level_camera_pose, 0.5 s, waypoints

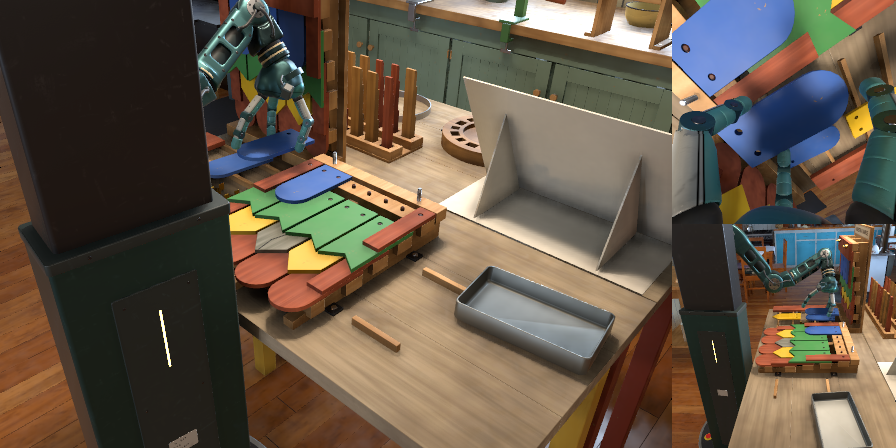R -117 511 1148, -10 99 -13, -96 -6 29, 115, tips 0 -51 155, 83 48 146, -43 25 152. Base. Camera 633, 1 53 85, 100 -1 0
R471628537490599487404494529115t500500500i500500500m500500500 B500500500

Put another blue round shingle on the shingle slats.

R449631560492599490405496532100t500509499m510495499
